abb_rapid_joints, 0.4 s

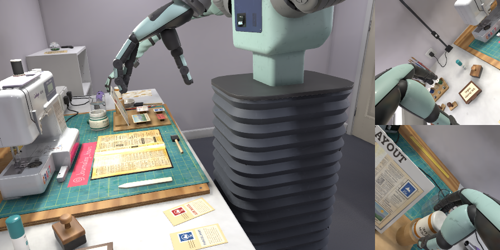R joints 45 82 -74 77 99 -22 10, 492 -521 118, 0 1 -100, 100 1 0, 52, tips 13 7 105, 18 72 106, 4 72 105. L joints -11 101 14 124 92 -63 60, 402 390 330, 0 0 -100, -100 0 0, 81, tips 13 10 103, 18 -89 104, 3 -89 105. Torso joints 311. Base. Camera 446 818 416, -19 -92 -35, -97 22 -4
T_ROB_R: MoveAbsJ [45.2,82.1,-74.4,76.7,99.2,-21.6,10.0], vmax, fine, tool0;
T_ROB_R: g_MoveTo 52.3;
T_ROB_R: Set_thumb [12.6,6.7,104.8];
T_ROB_R: Set_index [18.0,71.5,105.7];
T_ROB_R: Set_middle [3.6,71.7,105.3];
T_ROB_L: MoveAbsJ [-11.3,101.0,14.2,124.5,92.0,-63.0,59.5], vmax, fine, tool0;
T_ROB_L: g_MoveTo 80.6;
T_ROB_L: Set_thumb [12.7,10.3,103.3];
T_ROB_L: Set_index [17.8,-89.0,104.3];
T_ROB_L: Set_middle [3.4,-89.5,105.3];
Set_torso [311.4];
Set_base [0.0,0.0,0.0];

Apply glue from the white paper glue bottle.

T_ROB_R: MoveAbsJ [44.6,81.2,-74.4,75.7,98.8,-20.7,9.6], vmax, fine, tool0;
T_ROB_R: Set_thumb [12.7,6.8,104.9];
T_ROB_R: Set_middle [3.8,72.0,105.3];
Set_base [0.2,0.2,0.0];
